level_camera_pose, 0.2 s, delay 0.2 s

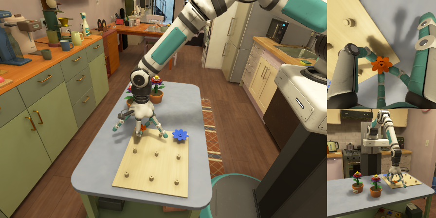R -64 512 581, 0 100 0, 13 0 99, 39, tips 0 -31 133, 108 -35 133, 16 21 132, -16 21 133, -109 -35 133. Base. Camera 546, 4 57 82, 100 -6 0
R484628395500600500513500599039t500500500i500500500m500500500r500500500l500500500 B500500500

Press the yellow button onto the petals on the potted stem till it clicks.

R484628395500600500513500599037t500502499i499501501m500500499r500499499l500500499
